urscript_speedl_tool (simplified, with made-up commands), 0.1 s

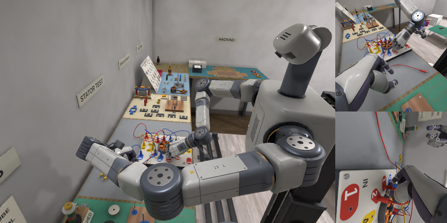R 31 699 785, -44 72 53, -77 0 -64, 0, tips 15 37 123, 16 59 125, 6 44 65, -10 41 58, -21 39 53. L -112 587 572, 48 87 -13, -25 0 -97, 9, tips 16 -30 124, 15 -64 125, 7 -43 74, -10 -41 66, -21 -39 60. Base. Camera 744, 2 48 88, 100 -3 0

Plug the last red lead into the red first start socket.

right: speedl(in_tool([-0.010, 0.008, -0.016, -0.03, -0.04, 0.02]), a=5)
right: rq_move(255)
right: set_thumb([-0.008, -0.065, 0.015])
right: set_index([-0.011, 0.074, 0.017])
right: set_middle([0.000, 0.000, 0.000])
right: set_ring([0.000, 0.000, 0.000])
right: set_little([0.000, 0.000, 0.000])
left: speedl(in_tool([0.000, 0.000, 0.000, 0.00, 0.00, 0.00]), a=5)
left: rq_move(231)
left: set_thumb([0.000, 0.000, 0.000])
left: set_index([0.000, 0.000, 0.000])
left: set_middle([0.000, 0.000, 0.000])
left: set_ring([0.000, 0.000, 0.000])
left: set_little([0.000, 0.000, 0.000])
set_base([0.000, 0.000, 0.00])
